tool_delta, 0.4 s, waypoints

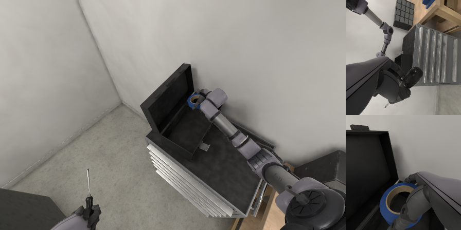R 146 660 577, -44 89 16, 41 4 91, 96, tips 16 -15 122, 26 109 121, 5 109 122, -17 115 116, -42 110 98. L -288 603 16, -13 77 62, -95 8 -30, 20, tips 15 -30 124, 22 -65 125, 5 -64 125, -12 -43 56, -28 -40 51. Base. Head -40 54. Camera 1804, 0 81 58, 100 0 0

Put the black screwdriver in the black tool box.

R472514550498500503498t501514504i499492502m500491501r500500500l500500500 L500500500500500500485t501484496i499509497m500507497r500500500l500500500 B500500500
